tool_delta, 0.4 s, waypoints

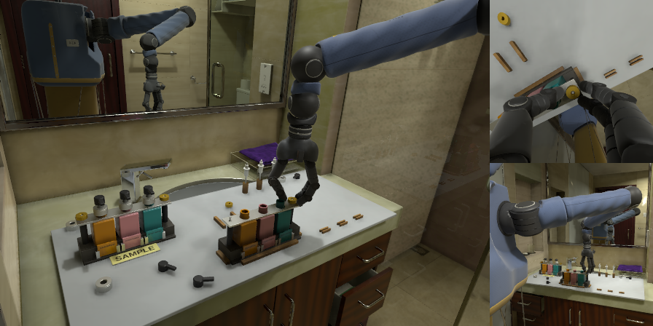R 158 408 801, 0 100 0, 100 0 1, 25, tips 0 -24 176, 15 23 178, -15 23 178. Base. Camera 1348, 2 37 93, 100 -6 0

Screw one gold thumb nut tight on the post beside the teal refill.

R501500500500500500490t500505500i500495500m500495500 B500500500
